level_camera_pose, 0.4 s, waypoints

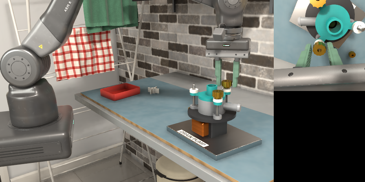R 239 241 830, 0 100 0, -90 0 44, 33. Camera 408, -2 29 96, 100 6 0
R560560457500600500410500544033

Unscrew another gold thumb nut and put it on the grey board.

R559560457500600500467500594033
